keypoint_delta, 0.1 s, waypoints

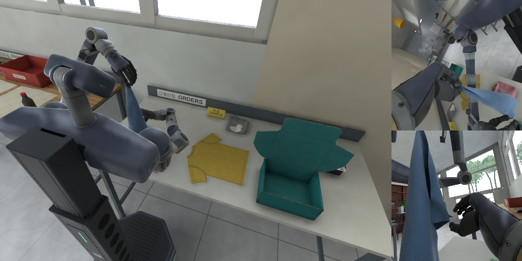R -329 733 885, -61 27 -74, -65 -71 27, 28, tips 15 25 124, 21 69 125, 4 69 125, -13 69 122, -27 71 109. L -292 457 826, 33 94 0, -61 21 76, 0, tips 15 -41 122, 21 -55 124, 4 -55 125, -12 -51 122, -27 -54 110. Base. Camera 923, 2 66 75, 100 -4 0

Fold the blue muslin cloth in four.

R496500499504503498498497501t500499500i499500500m500500500r500500500l500500500 L500501500497500504502498497t500497499i500502499m500500500l500500500 B500500500
